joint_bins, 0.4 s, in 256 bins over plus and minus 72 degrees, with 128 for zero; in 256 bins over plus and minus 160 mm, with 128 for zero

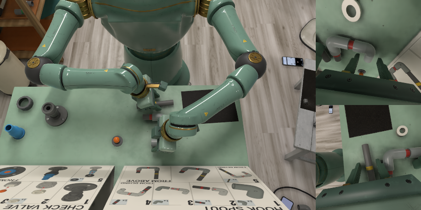R joints 115 20 -86 107 -108 84 -35, 501 45 27, -5 39 -92, 99 13 0, 43. L joints 116 24 -88 78 132 -88 -13, 653 41 30, -1 -41 -91, 100 -1 -1, 51. Torso joints 83. Base. Camera 893 80 867, -41 -3 -91, -1 100 -3

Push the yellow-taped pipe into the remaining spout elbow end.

126 128 127 128 127 127 128 19 126 128 128 128 125 130 127 36 128 128 128 128
